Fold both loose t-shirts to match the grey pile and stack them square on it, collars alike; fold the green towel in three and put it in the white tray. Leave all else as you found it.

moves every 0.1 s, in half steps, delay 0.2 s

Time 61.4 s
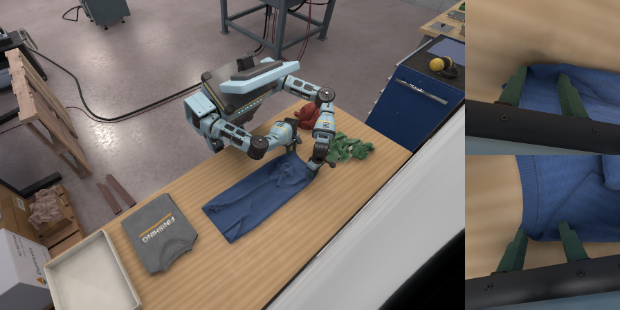C553 R590802478516597479422500438044e529733436 L615801437506600492422499438044e628723514

hold
R501506497500500500490 L500508500502500499490
R501506497500500500490 L500508500502500499490
R502506499502500499490 L503510501503500498490
R503506501502500499490 L504508502502500499490
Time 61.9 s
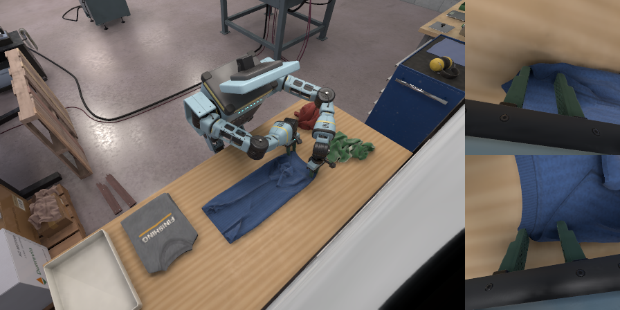C553 R589802478516597479422499438035e529733436 L614801437505600492422499438034e628723513

R503506501502500499490 L505508504502500499490
R503506501502500499490 L505510504502500499490
R503506501502500499490 L504510502503500501490
R503506501500500500492 L504508502503500501492
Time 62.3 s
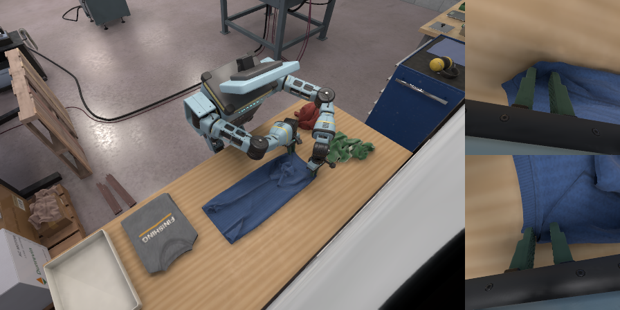C553 R589802478516597479422500438017e528733436 L614801437506600492421499438015e628723513

R501506502500500500493 L504508502502500499495
hold
L501510502502500499500
hold
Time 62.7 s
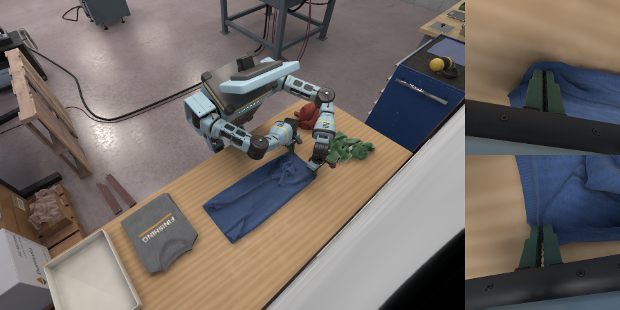C553 R590802478516597479422499438005e529733436 L615801437505600492422499438003e628724513

L501508502
R503508501502498499490
hold
R501506502
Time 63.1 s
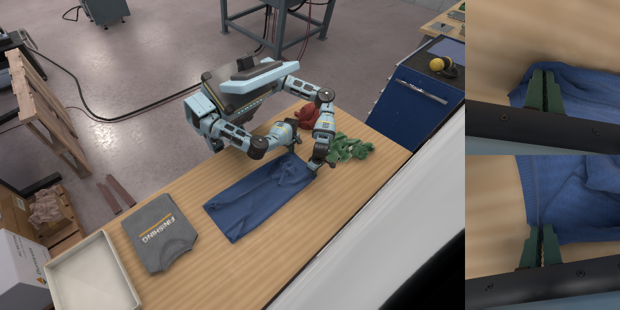C553 R590802478516596479422499438004e529733436 L615801437506600492422500438003e628724513

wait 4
L501510502
hold
L501508502
hold
hold
hold
L501510502
hold
L501508502
hold
R500508500
hold
L501510502
hold
R501506502
hold
R502508499 L501508502
hold
R500506500
hold
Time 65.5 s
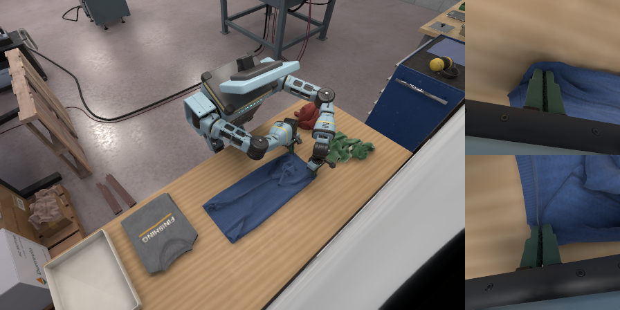C553 R590802478516597480422500437004e528733436 L615801437506600492422500438003e628724513

L501510502
hold
L501508502
hold
hold
L501510502
hold
hold
R503508501 L501508502
hold
R500506500
L501510502
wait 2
